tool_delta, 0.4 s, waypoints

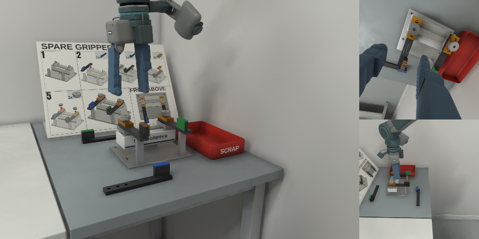R -85 106 658, 9 99 5, 80 -10 60, 55. Base. Camera 280, 1 26 96, 100 -3 0

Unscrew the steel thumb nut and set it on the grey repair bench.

R545500512498497547500 B500500500
